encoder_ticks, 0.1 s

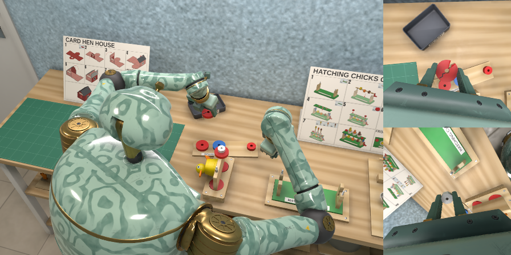R joints 68 29 -48 111 106 -139 -155, 530 -140 985, 34 7 -94, -94 6 -34, 25. L joints 87 40 -83 97 -148 96 36, 589 204 916, 36 4 -93, 12 -99 0, 47. Torso joints 289. Base. Camera -206 -477 1913, 50 49 -72, 66 -75 -5
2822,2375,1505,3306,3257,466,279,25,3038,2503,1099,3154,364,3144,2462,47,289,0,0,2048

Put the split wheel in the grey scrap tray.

2822,2375,1505,3306,3257,466,278,0,3012,2484,1109,3031,356,3105,2475,37,289,0,0,2048
